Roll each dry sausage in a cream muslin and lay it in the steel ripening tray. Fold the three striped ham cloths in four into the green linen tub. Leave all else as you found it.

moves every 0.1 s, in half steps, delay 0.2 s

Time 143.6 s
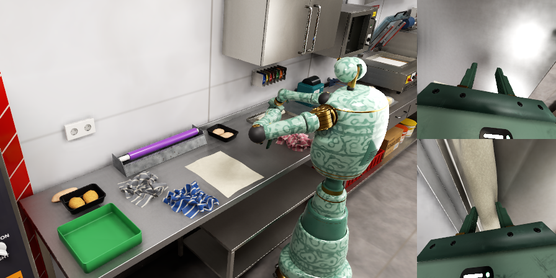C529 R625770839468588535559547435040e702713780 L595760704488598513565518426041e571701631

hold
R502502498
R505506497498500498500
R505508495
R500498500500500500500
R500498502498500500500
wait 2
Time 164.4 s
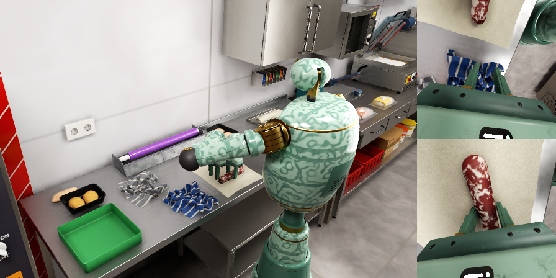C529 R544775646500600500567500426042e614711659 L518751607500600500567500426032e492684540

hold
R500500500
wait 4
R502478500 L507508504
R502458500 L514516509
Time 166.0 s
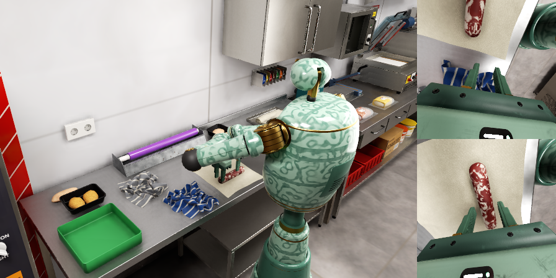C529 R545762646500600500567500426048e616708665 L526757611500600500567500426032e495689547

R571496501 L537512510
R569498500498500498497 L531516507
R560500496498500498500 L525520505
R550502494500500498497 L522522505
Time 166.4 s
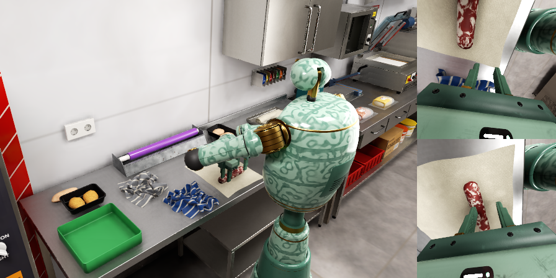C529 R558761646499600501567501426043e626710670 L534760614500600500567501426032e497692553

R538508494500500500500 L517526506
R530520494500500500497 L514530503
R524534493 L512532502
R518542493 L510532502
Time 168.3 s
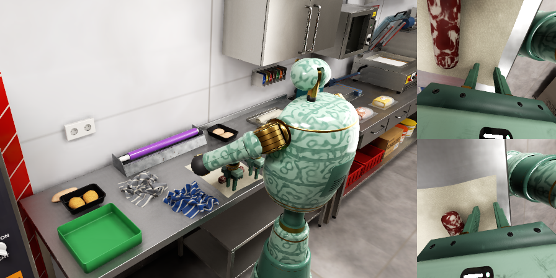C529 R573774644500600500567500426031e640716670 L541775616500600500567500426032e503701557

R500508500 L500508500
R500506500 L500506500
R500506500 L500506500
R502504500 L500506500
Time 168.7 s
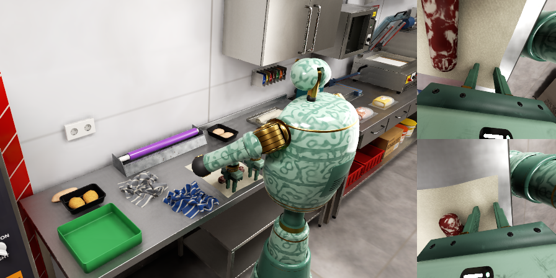C529 R573777644500600500567500426031e640717669 L541777616500600500567500426032e504702557

R502506500
hold
L500504498
R500504500500500500496 L500504500500500500497
R500504502 L500504502
R499504504500500500496 L498504502500500500497
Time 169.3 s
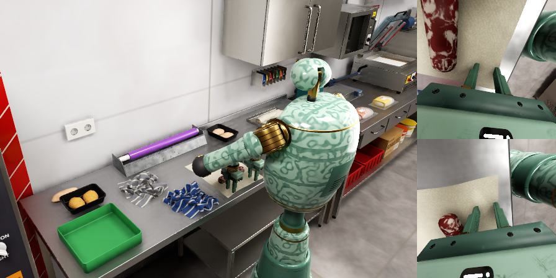C529 R573777644500600500567500426031e640717669 L541777616500600500567500426032e504702557

R497504504 L497504504
R497504504500500500496 L495504503500500500497
R497504505 L495504503
R497504505500500500496 L495504503500500500497
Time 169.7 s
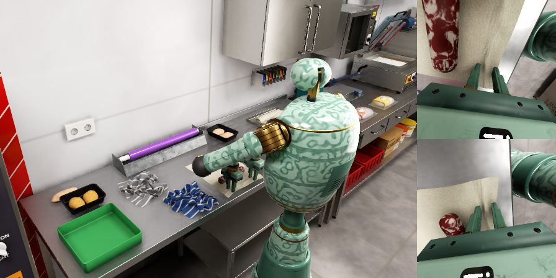C529 R573777644500600500567500426023e640717669 L541777616500600500567500426027e504702557

L495504503
R497504504500500500496 L497504504500500500497
R497504505 L497504504
R497504505500500500497 L497504504500500500497
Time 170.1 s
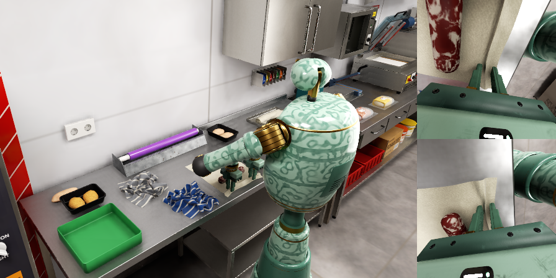C529 R572777645500600500567500426015e639716669 L541777617500600500567500426021e504702557

R497504505 L495504503
R497504505500500500497 L495504503500500500497
L495504503
R497504504 L497504504500500500497
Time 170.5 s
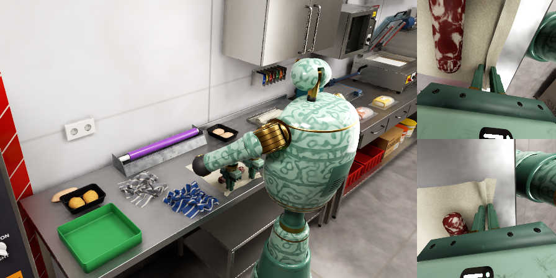C529 R571777646500600500567500426007e639716669 L540777618500600500567500425015e504702558

R497504505 L495504503
L495504503500500500497
hold
L500506500500500500497
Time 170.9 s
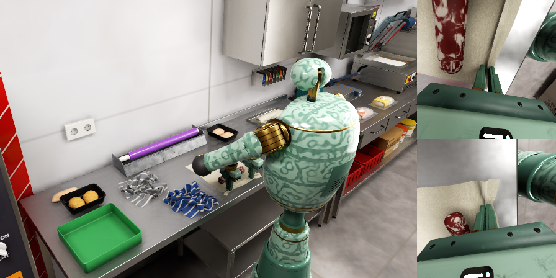C529 R571777646500600500567500426002e639716669 L539777618500600500567500425008e504702558

hold
L500504500
L500504500500500500507
hold
hold
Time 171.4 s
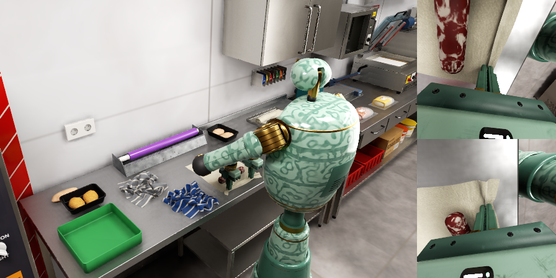C529 R571777647500600500567500426002e639716669 L539777619500600500567500426002e504702558

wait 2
R500496502 L500498500
R500490502 L500490500
R499482504 L500482502
R500480502502502500500 L500480502
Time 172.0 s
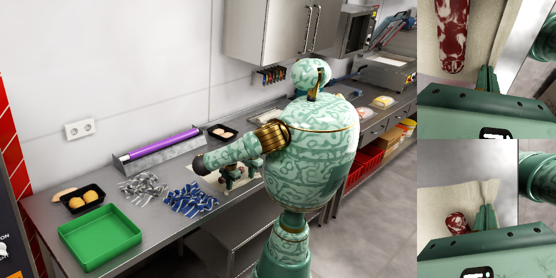C529 R571777647500600500567500426002e639716669 L539777619500600500567500426002e504702558

R499480504 L500480502
R497480504 L497480504
R497480505 L497480505
R494482507 L497480505
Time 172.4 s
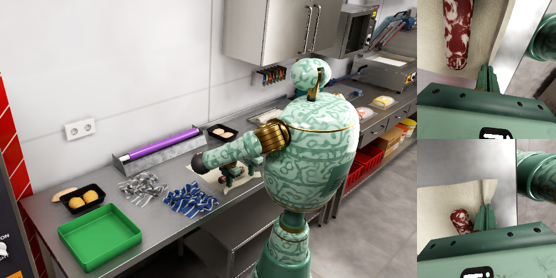C529 R570773647500600501567500425002e638715671 L539773619500600500567500426002e503700558

R495484505 L495482505
R495484505 L495484505498500500500
R494482507498500498500 L495484505496500499500
R494484509495500495500 L494484507495500497500
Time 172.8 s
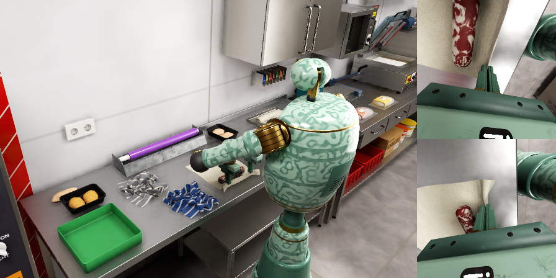C529 R569769649500600501567500425002e637713672 L538769620500600500567500426002e502698559

R492486511493500494500 L492484511495500495500
R489486512493500494500 L489484512493500494500
R487484514493500494500 L487486514493500494500
R487486516493500494500 L487488516493500494500
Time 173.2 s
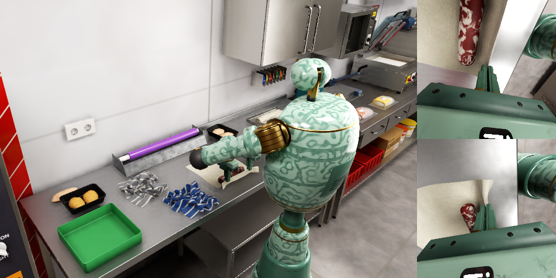C529 R568766651503600497567496425002e635711674 L536766622503600497567495426002e501696561

R487490516493500494500 L487490516493500492500
R487492516493500492500 L486490518493500492500
R487494516493500492500 L486494518493500492500
R487498516493500492500 L487498516493500494500
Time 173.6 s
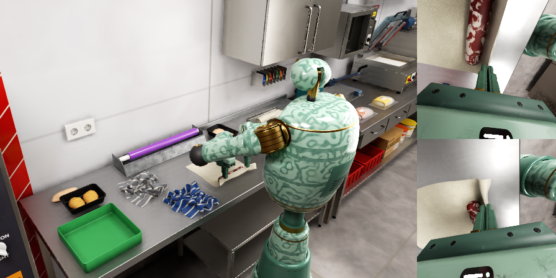C529 R565764654507599492566489426002e631708675 L533764625508599491566488426002e501694564

R487500516491500492500 L487500516491500494500
R487500516491500492500 L487500516491500492500
R485500515491500492500 L485500515491498492500
R487502516491500492500 L485500515493498492500
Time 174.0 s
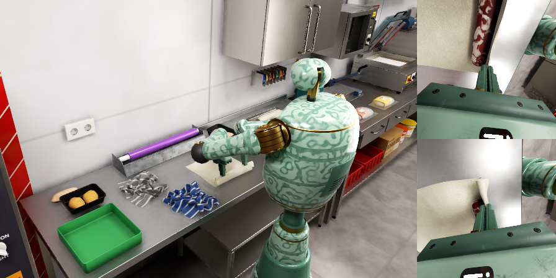C529 R562763657513598486565481427002e627706674 L530764629513598485565480427002e503693569

R485500515491500494500 L484500517493500492500
R487502516493500494500 L486500518493500492500
R487502516495500495500 L487502516493500494500
R487502516495500495500 L487502516493500494500
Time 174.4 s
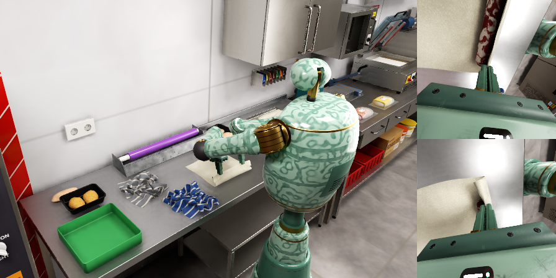C529 R559764660518596480564473428002e621704673 L527764632519596480564472429002e505692573

R485502515495500495500 L487502516495500497500
R487502516495500495500 L487502516495500497500
R487504516495500495500 L487504516496500497500
R487504516495500497500 L487504516497500495500
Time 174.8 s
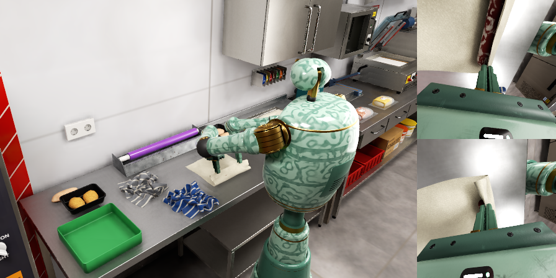C529 R556765664522594476563467430002e615702670 L524765635522594475563467430002e508692579

R487504514496500497500 L487504514497500495500
R487504514498500498500 L487504514496500497500
R487506514502500500500 L487506514500500502500
R487508514505500503500 L487508516503500505500
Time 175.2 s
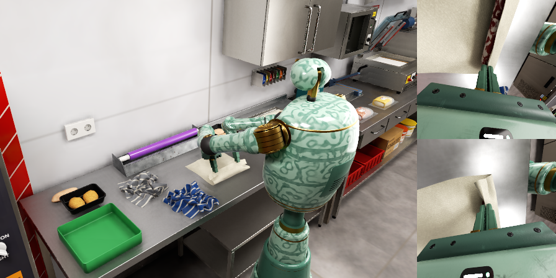C529 R553765667525593472562462431002e608699667 L521766638526592472562462431002e512692584

R489508514507500506500 L487508514507500506500
R489508512507500506500 L489508512507500506500
R492510511507500508500 L490510510509500508500
R492510509509500508500 L494510509509500508500
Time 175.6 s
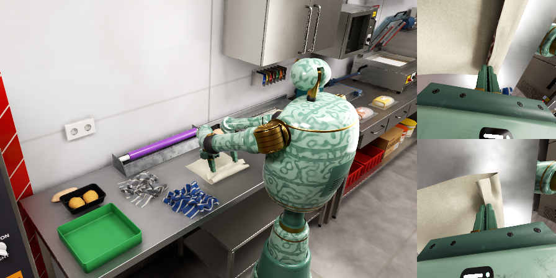C529 R550767670523594475563466430002e605697664 L519767641523594474563465430002e515692588

R494510507509500508500 L494510507509500508500
R495508503507500508500 L497508504507500506500
R498506502 L498506502
R500502500502500500500 L500502500502500502500
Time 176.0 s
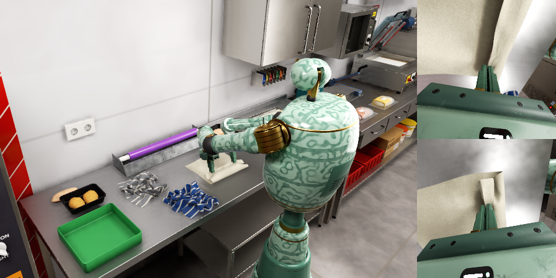C529 R549769672518596480564473428002e606698665 L517769643518596480564473428002e515693586

hold
hold
hold
hold
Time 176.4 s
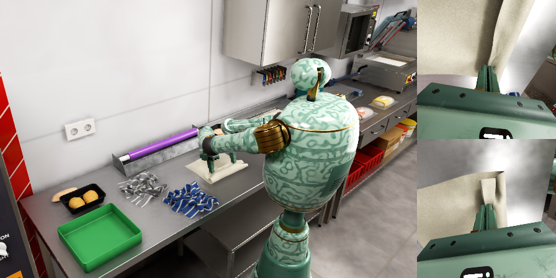C529 R548770672517597481564474428002e607699665 L517770644517597481565474428002e514693586

R502500500
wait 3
R500498502500500500512 L498498502500500498512
R497496504500500500514 L497498504500500498514
R497498504 L497498504
R497500504 L497500504
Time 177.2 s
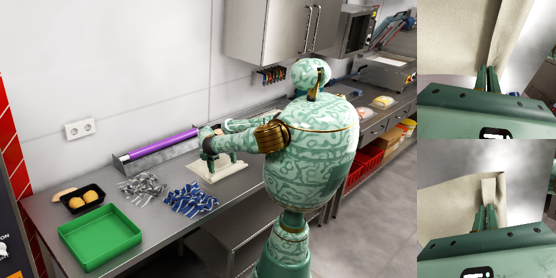C529 R548770672517597481564474428014e607699665 L517770644517597481565474428014e514693586

R495500503500500502500 L495502503
R495502505502500502500 L495502505502500502500
R494502509505500505500 L494502509505500505500
R492502511507500506500 L492502511507500506500
